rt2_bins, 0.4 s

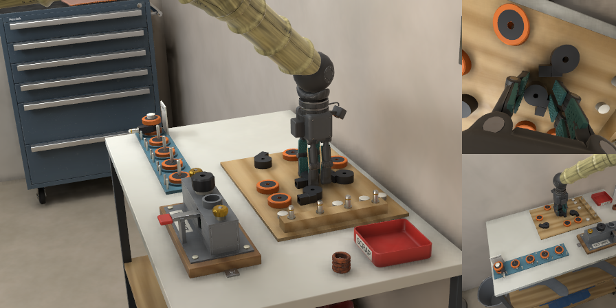R 926 -191 30, -1 0 -100, -4 -100 0, 47. Camera 311 -1546 686, 28 88 -38, 95 -32 -6

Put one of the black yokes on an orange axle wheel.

0 127 130 139 128 128 128 171
